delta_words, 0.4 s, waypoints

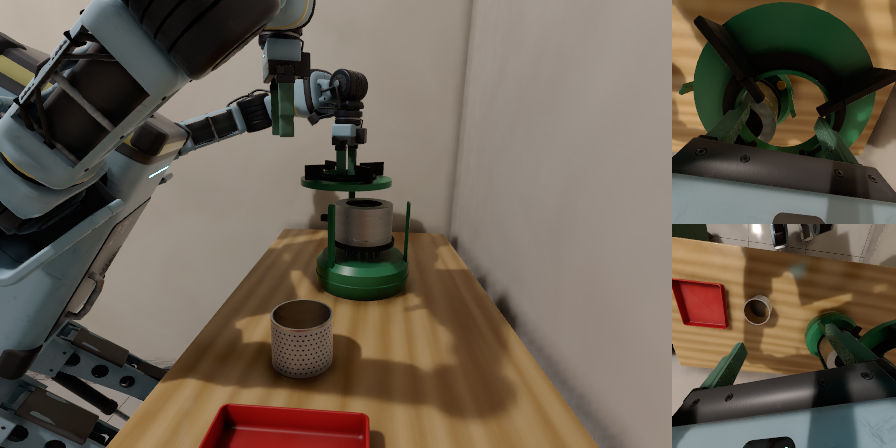R -87 2 596, 0 100 0, -26 0 97, 110. L 28 112 892, 0 100 -1, 28 1 96, 90. Base. Camera 361, 0 26 97, 100 -1 0

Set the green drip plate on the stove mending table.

R left 1 L left 42 up 3 away 87 tipaway 0 open 6 B500500500
